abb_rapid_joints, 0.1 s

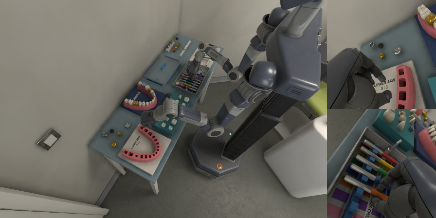R joints -30 17 50 83 25 -102 -100, 420 -146 28, 2 3 -100, 10 99 3, 5, tips 15 33 124, 16 61 125, 6 44 68, -10 41 61, -22 40 54. L joints 45 24 -13 101 15 -88 -12, 475 416 174, 0 0 -100, -97 -26 0, 8, tips 15 -31 124, 15 -63 125, 6 -44 75, -10 -40 66, -21 -39 60. Torso joints 710. Base. Camera 201 781 1025, 25 -48 -84, -89 -46 0
T_ROB_R: MoveAbsJ [-29.6,17.3,50.2,83.2,25.2,-101.5,-99.6], vmax, fine, tool0;
T_ROB_R: g_MoveTo 4.6;
T_ROB_R: Set_thumb [14.7,33.2,124.0];
T_ROB_R: Set_index [16.0,60.9,125.0];
T_ROB_R: Set_middle [6.5,44.5,67.5];
T_ROB_R: Set_ring [-9.6,40.7,60.6];
T_ROB_R: Set_little [-21.6,39.9,54.3];
T_ROB_L: MoveAbsJ [44.9,23.9,-13.3,100.8,14.9,-87.8,-11.8], vmax, fine, tool0;
T_ROB_L: g_MoveTo 7.8;
T_ROB_L: Set_thumb [14.9,-30.6,124.1];
T_ROB_L: Set_index [15.4,-63.0,125.3];
T_ROB_L: Set_middle [6.4,-43.9,74.8];
T_ROB_L: Set_ring [-10.0,-39.9,66.0];
T_ROB_L: Set_little [-21.5,-39.0,59.7];
Set_torso [709.9];
Set_base [0.0,0.0,0.0];

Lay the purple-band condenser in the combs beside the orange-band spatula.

T_ROB_R: g_MoveTo 6.4;
T_ROB_R: Set_thumb [14.7,31.6,124.0];
T_ROB_R: Set_index [15.0,61.7,124.9];
T_ROB_R: Set_middle [6.4,44.0,71.2];
T_ROB_R: Set_ring [-9.7,40.7,62.6];
T_ROB_R: Set_little [-20.6,38.9,57.3];
T_ROB_L: g_MoveTo 8.2;
T_ROB_L: Set_thumb [14.8,-30.1,124.8];
T_ROB_L: Set_index [14.8,-63.5,125.5];
T_ROB_L: Set_middle [6.3,-43.8,74.8];
T_ROB_L: Set_little [-21.2,-39.1,59.8];
Set_base [0.1,0.1,0.0];
